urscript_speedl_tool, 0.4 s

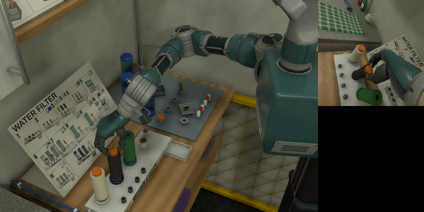R -159 784 733, -2 100 -3, -94 -3 -33, 25, tips 14 26 125, 24 66 125, 6 66 125, -10 43 56, -22 42 51. Base. Camera 962, -1 64 77, 100 2 0

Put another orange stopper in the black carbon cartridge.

speedl(in_tool([-0.018, -0.018, -0.079, 0.00, 0.00, 0.13]), a=5)
rq_move(151)
set_thumb([0.002, -0.023, 0.001])
set_index([0.000, 0.024, 0.001])
set_middle([0.000, 0.023, 0.001])
set_ring([0.001, 0.001, 0.006])
set_little([0.001, -0.003, 0.003])
set_base([0.000, 0.000, 0.000])
